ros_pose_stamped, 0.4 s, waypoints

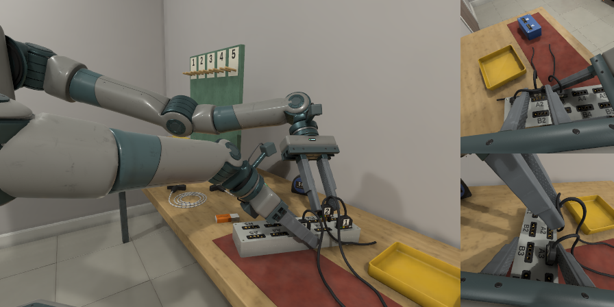R 836 151 26, 69 31 -65, 41 -91 0, 75. L 876 150 92, 26 -60 -76, -91 -41 1, 34. Camera 761 -369 321, -18 95 -24, 98 19 3
right_pose: {position: {x: 0.8359, y: 0.1514, z: 0.0259}, orientation: {x: -0.889, y: -0.188, z: -0.408, w: 0.089}}
right_gripper: {position: 0.0749}
left_pose: {position: {x: 0.8757, y: 0.1495, z: 0.0925}, orientation: {x: 0.787, y: -0.510, z: 0.288, w: 0.194}}
left_gripper: {position: 0.0339}

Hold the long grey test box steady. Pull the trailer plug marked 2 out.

right_pose: {position: {x: 0.8366, y: 0.1515, z: 0.0270}, orientation: {x: -0.889, y: -0.190, z: -0.408, w: 0.085}}
right_gripper: {position: 0.0899}
left_pose: {position: {x: 0.8763, y: 0.1507, z: 0.0903}, orientation: {x: 0.787, y: -0.510, z: 0.288, w: 0.195}}
left_gripper: {position: 0.0000}
